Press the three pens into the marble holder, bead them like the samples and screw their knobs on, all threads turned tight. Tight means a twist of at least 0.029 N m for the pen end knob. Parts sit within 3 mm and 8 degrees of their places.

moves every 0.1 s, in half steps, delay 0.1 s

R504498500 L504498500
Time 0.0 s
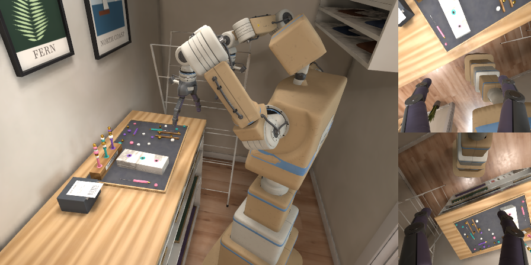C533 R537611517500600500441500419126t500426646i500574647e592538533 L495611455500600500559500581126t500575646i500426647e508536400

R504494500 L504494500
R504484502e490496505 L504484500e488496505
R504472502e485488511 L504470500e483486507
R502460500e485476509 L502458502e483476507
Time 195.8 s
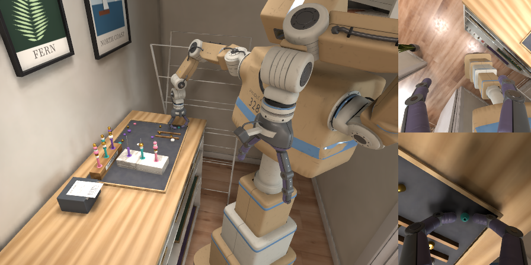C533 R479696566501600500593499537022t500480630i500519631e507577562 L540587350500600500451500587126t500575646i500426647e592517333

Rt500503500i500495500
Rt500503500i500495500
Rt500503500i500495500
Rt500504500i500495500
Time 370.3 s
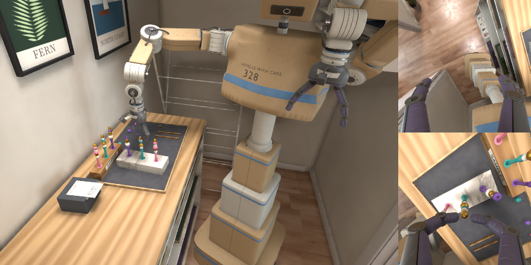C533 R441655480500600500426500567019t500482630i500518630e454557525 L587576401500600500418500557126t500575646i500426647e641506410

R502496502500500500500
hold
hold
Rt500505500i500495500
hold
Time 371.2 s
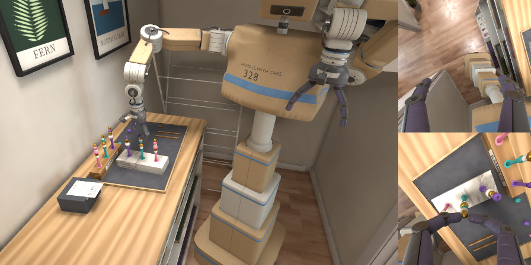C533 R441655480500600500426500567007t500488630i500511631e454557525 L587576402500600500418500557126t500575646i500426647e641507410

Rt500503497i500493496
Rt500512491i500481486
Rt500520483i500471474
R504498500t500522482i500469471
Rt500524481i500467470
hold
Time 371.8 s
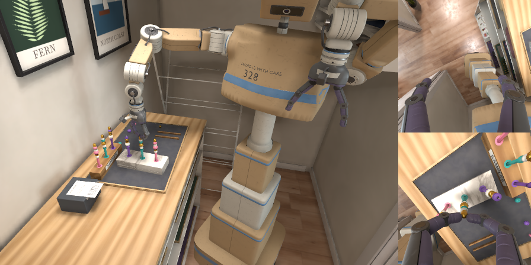C533 R441655480500600500426500567006t500488631i500511631e454557525 L587576402500600500418500557126t500575646i500426647e641507410

hold
hold
R504500502500508500500
R504500502500544500500
R502500502500584500500
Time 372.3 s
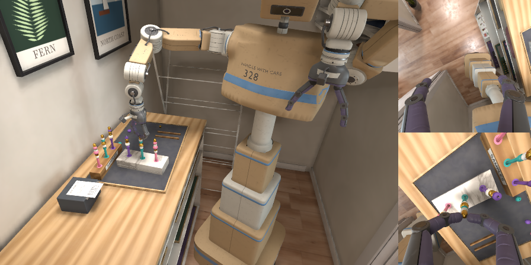C533 R441655480500600500436500576006t500488631i500511631e454557525 L587576402500600500418500557126t500575646i500426647e641507410

R502500502500604500500
R504500502500606500500
R504500502502608500500
R502500502502606500500
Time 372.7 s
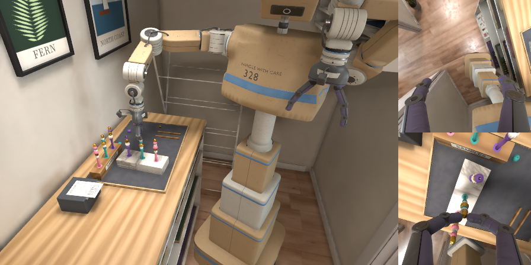C533 R441655480500600500509500600006t500488631i500511631e454561527 L587576402500600500418500557126t500575646i500426647e641507410

R502500502500608500500
R502500502500606500500
R504500502500606500500
R502500502502608500500e501506490
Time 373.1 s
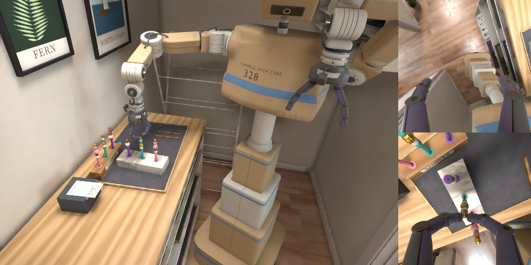C533 R441655480500600499578500563006t500488631i500511631e454564528 L587576402500600500418500557126t500575646i500426647e641507410

R502500502502608500500e503494490
R502500502500608500500
R502500502500606500500e502500496
R502500502500608500500
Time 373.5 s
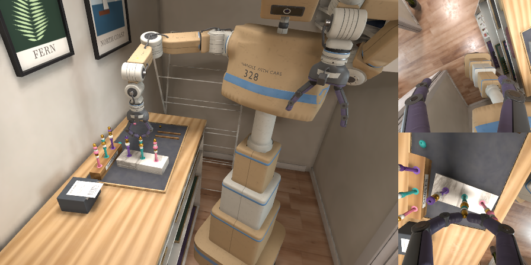C533 R441655480500600500599500486006t500488631i500511631e454563527 L587576401500600500418500557126t500575646i500426647e641506410

R502500502500606500500e499502492
R502500502500606500500
R502500502500610500500
R502500502500602500500e502500494
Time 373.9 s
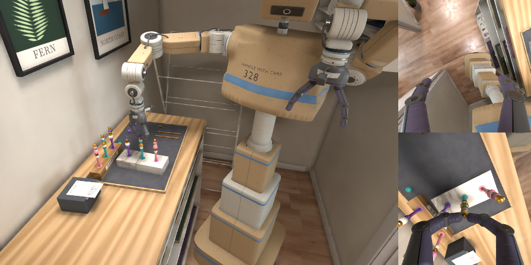C533 R441655480500600500560500420006t500488631i500511631e454564528 L587576402500600500418500557126t500575646i500426647e641507410

R502500502500564500500
R504500502500522500500
hold
hold
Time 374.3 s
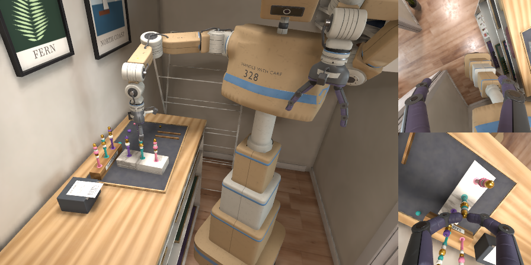C533 R441655480500600500535500406006t500488631i500511631e454563527 L587576402500600500418500557126t500575646i500426647e641507410

R502498502t500518487i500472478
Rt500507496i500489494
R502496502500502500500t500499500i500501500
Rt500497500i500503500
Rt500495500i500506500
R504494504t500491500i500510500
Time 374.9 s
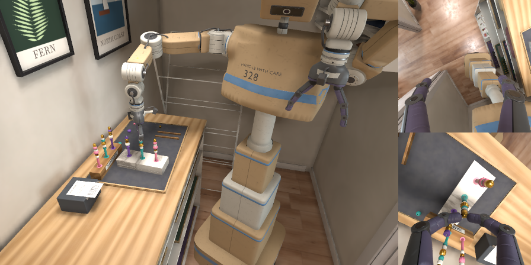C533 R441655480500600500534500406012t500485631i500513631e454563527 L587576401500600500418500557126t500575646i500426647e641507410

R504486506t500493499e498488496
R503478514t500496499i500504499e496482506
R507474542e495476537
R512476571
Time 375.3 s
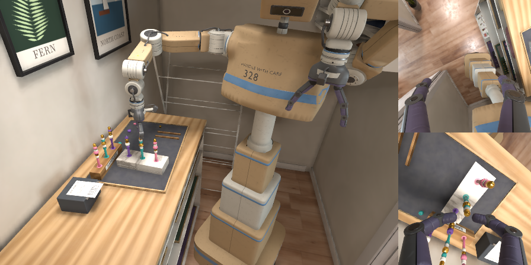C533 R442651484500600500534500406025t500478630i500520631e453560532 L587576401500600500418500557126t500575646i500426647e641506410

R514494599
R515518617500498498500t500501500
R516536623
R516548621
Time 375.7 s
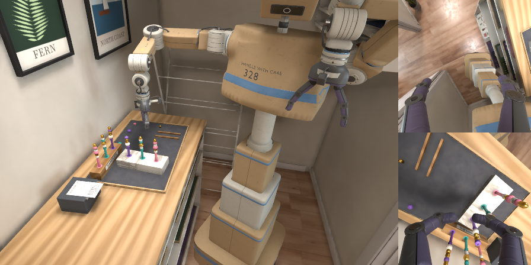C533 R444655508500600499535499406024t500479630i500520630e454561555 L587576402500600500418500557126t500575646i500426647e642506410

R516554621
R515552615500498500500
R515554619
R515552619
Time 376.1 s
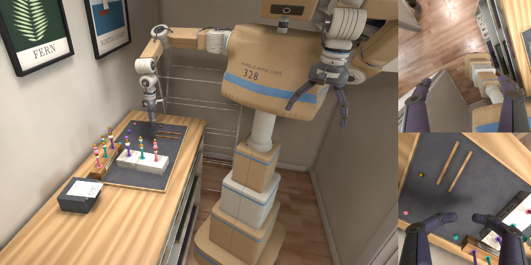C533 R447668534501600500536499407024t500479630i500520630e462564575 L587576402500600500418500557126t500575646i500426647e641506410

R515552617e537502557
R515554617
R514552605500498502500
R511546589e500496504
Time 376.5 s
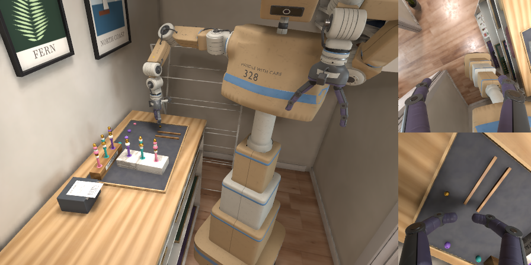C533 R450680559500600500536500407024t500479630i500520630e468564585 L587576402500600500418500557126t500575646i500426647e641507410

R508534556
R506522526
R505510508
hold
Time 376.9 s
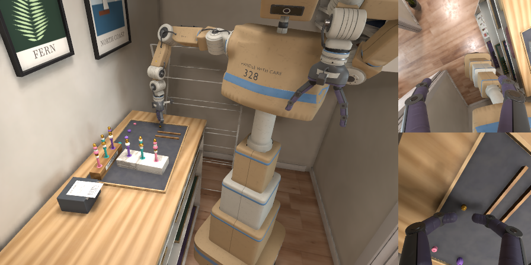C533 R451686567500600500537500407024t500479630i500520630e467564583 L587576401500600500418500557126t500575646i500426647e641507410

hold
hold
hold
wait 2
R502498498
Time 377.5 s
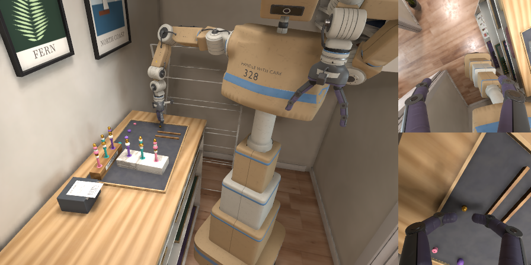C533 R451686567500600500536500407024t500479630i500520630e467564583 L587576402500600500418500557126t500575646i500426647e641507410

hold
hold
hold
R502506502
R500516502
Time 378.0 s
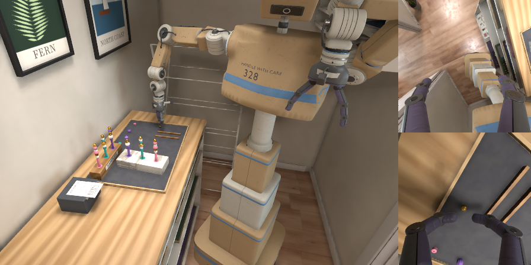C533 R450686567500600500536500407024t500479630i500520630e466565582 L587576402500600500418500557126t500575646i500426647e641507410

R500522502
R502526502
R502520502
R504512502
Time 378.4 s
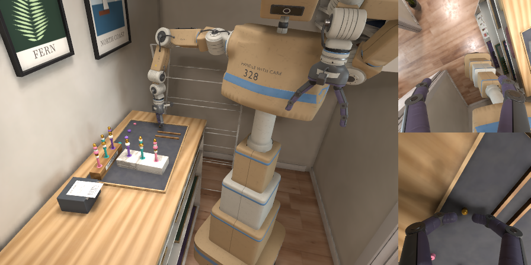C533 R450692567500600500537500407024t500479630i500520630e464568577 L587576402500600500418500557126t500575646i500426647e641507410

R504504500
hold
hold
R502498500
Rt500505500i500495500
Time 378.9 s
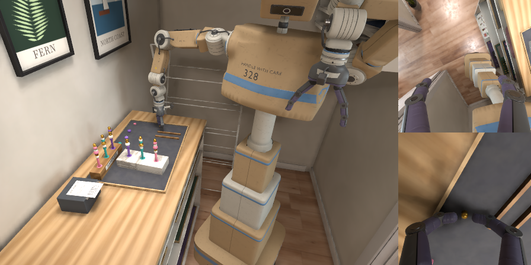C533 R450694567500600500537500407024t500479630i500520630e463569577 L587576402500600500418500557126t500575646i500426647e641507410

hold
hold
Rt500503500i500495500
Ri500495500
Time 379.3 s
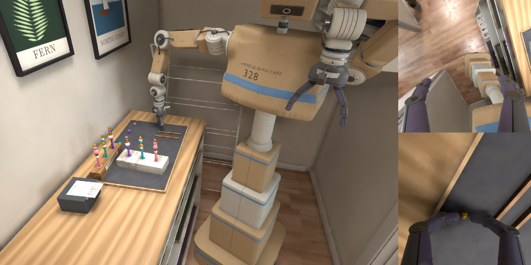C533 R450694567500600500537500407015t500484630i500516630e463569576 L587576402500600500418500557126t500575646i500426647e641507410

Rt500503500i500495500
Rt500503500i500495500
Rt500504500i500495500
Rt500500499i500499499
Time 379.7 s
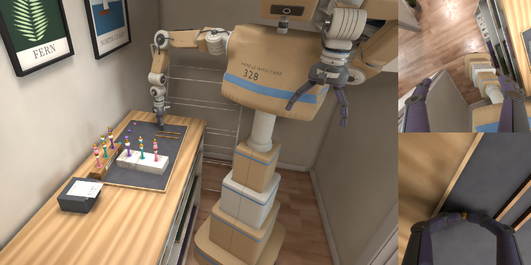C533 R450694567500600500537500407007t500487630i500511631e463569576 L587576402500600500418500557126t500575646i500426647e641507410

Rt500501498i500496497
R502496500
R502488500t500503499i500496498
R502478498500496500500
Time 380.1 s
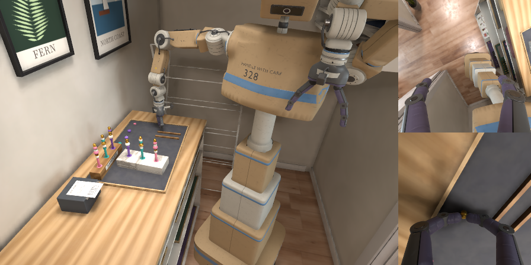C533 R450694567500600500537500407007t500486630i500510630e463569576 L587576402500600500418500557126t500575646i500426647e641507410

R493468489500480500500
R482462473500462500500
R470468454500440500500
R459478439500420500500
